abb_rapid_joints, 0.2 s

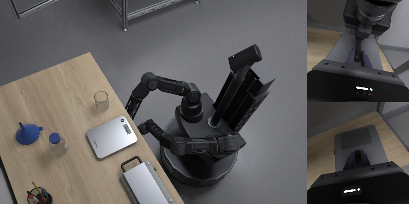R joints 16 48 12 95 -113 24 96, 707 -260 451, 63 -11 -77, -18 -98 0, 22. L joints -21 88 30 85 30 -73 126, 592 -240 449, 91 -16 -38, -17 -99 0, 22. Torso joints 184. Camera 890 469 2283, -32 -40 -86, -85 52 8
T_ROB_R: MoveAbsJ [16.1,48.1,12.3,95.2,-112.5,24.5,95.8], vmax, fine, tool0;
T_ROB_R: g_MoveTo 21.9;
T_ROB_L: MoveAbsJ [-21.1,88.4,30.1,84.6,30.4,-72.7,126.1], vmax, fine, tool0;
T_ROB_L: g_MoveTo 21.9;
Set_torso [184.2];

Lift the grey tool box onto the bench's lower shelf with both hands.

T_ROB_R: MoveAbsJ [16.2,49.0,12.5,95.0,-113.7,25.0,97.1], vmax, fine, tool0;
T_ROB_R: g_MoveTo 0.2;
T_ROB_L: MoveAbsJ [-21.0,89.5,29.8,83.7,29.5,-72.5,126.8], vmax, fine, tool0;
T_ROB_L: g_MoveTo 49.9;
